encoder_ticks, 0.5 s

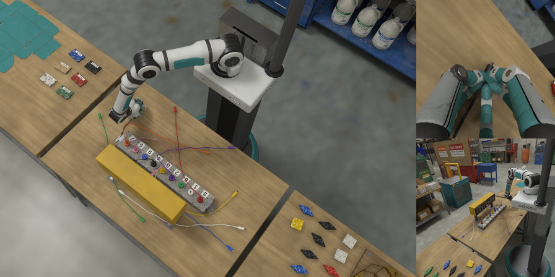R joints 38 83 77 142 -58 90, 311 -361 18, -68 -14 -72, 3 98 -21, 8, tips 0 -12 144, 10 -3 143, 7 9 143, -6 11 144, -11 -6 144. Torso joints 935. Base. Camera 1022 525 1965, -37 -22 -90, -61 79 6
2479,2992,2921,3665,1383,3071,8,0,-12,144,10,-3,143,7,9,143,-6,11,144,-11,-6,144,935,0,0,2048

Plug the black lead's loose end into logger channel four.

2479,2971,2941,3666,1382,3070,0,0,-9,143,6,-2,142,4,6,142,-4,6,141,-7,-2,142,935,0,0,2048
